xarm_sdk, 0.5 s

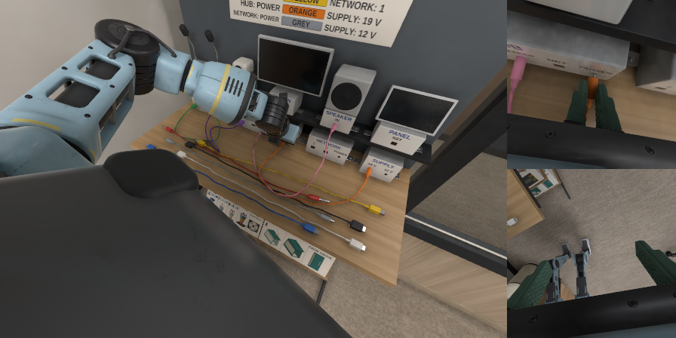R 432 -276 307, 0 0 -100, 0 -100 0, 110. L 622 345 40, 55 14 -83, 24 -97 0, 12. Base. Head 44 50. Camera 174 54 509, 46 45 -77, 70 -71 0
right.set_servo_cartesian([432.3, -276.1, 306.7, -180.0, 0.0, 0.0])
right.set_gripper_position(850)
left.set_servo_cartesian([621.9, 344.7, 40.2, -180.0, -34.4, 13.9])
left.set_gripper_position(91)
base.move(0.0, 0.0, 0.0)
head.move(44.4, 50.0)

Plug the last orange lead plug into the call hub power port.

right.set_servo_cartesian([433.0, -275.9, 306.5, -180.0, 0.0, 0.0])
left.set_servo_cartesian([631.4, 346.5, 39.2, -180.0, -34.8, 13.9])
left.set_gripper_position(3)
head.move(44.3, 50.0)
